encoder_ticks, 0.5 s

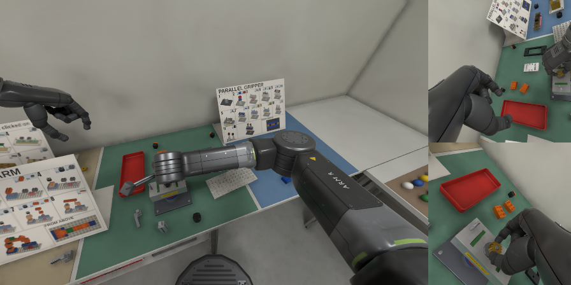R joints 76 -2 -93 100 41 -77 71, 366 180 975, 0 0 -100, 83 56 0, 7, tips 15 31 124, 16 61 125, 7 45 63, -10 43 56, -22 42 51. L joints 47 72 -5 113 96 -97 -1, 369 360 1214, 0 0 -100, -82 58 0, 22, tips 15 -21 125, 15 -73 126, 6 -43 74, -10 -40 66, -21 -39 60. Torso joints 374. Base. Head 0 45. Camera 74 4 1468, 71 0 -71, 0 -100 0
2914,2031,994,3183,2511,1177,2861,7,15,31,124,16,61,125,7,45,63,-10,43,56,-22,42,51,2582,2863,1989,3338,3137,943,2039,22,15,-21,125,15,-73,126,6,-43,74,-10,-40,66,-21,-39,60,374,0,0,2048,2049,2559

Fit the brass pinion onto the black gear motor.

2883,2032,994,3174,2482,1178,2852,0,17,47,118,18,44,119,7,44,63,-11,43,56,-21,41,51,2579,2863,1990,3339,3137,945,2038,23,15,-21,125,15,-72,126,6,-44,74,-10,-40,66,-21,-39,59,375,0,0,2048,2048,2559
